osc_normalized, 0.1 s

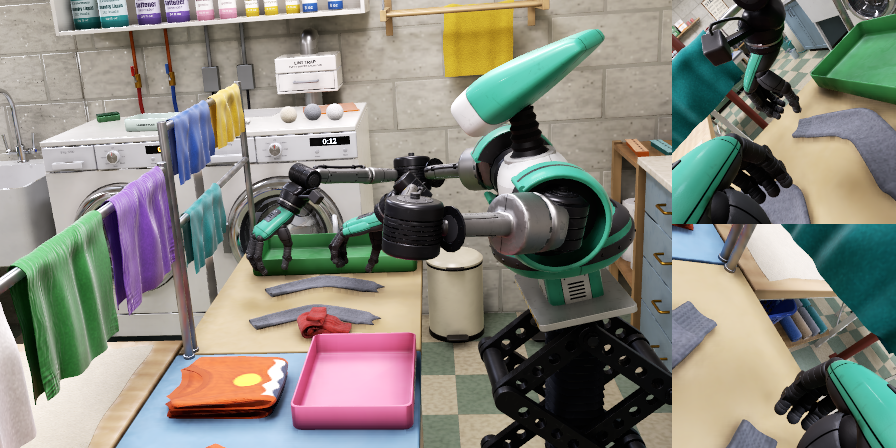R 623 -148 68, 0 1 -100, 88 47 0, 36, tips 15 21 124, 21 73 125, 4 72 125, -12 73 122, -27 75 109. L 427 -42 104, 19 -7 -98, -91 37 -20, 43, tips 15 -18 124, 21 -76 125, 4 -76 125, -12 -76 121, -28 -78 109. Base. Camera 369 1550 675, 6 -96 -29, -100 -4 -8

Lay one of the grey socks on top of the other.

[0.000, -0.001, -0.018, 0.000, 0.000, 0.000, 0.24, 0.000, 0.000, 0.000, 0.000, 0.000, 0.000, 0.000, 0.000, 0.000, 0.000, 0.000, 0.000, 0.000, 0.000, 0.000, -0.024, -0.095, -0.022, 0.017, 0.036, -0.015, 0.10, 0.000, 0.000, 0.000, 0.000, 0.000, 0.000, 0.000, 0.000, 0.000, 0.000, 0.000, 0.000, 0.000, 0.000, 0.000, 0.000, 0.000, 0.000]
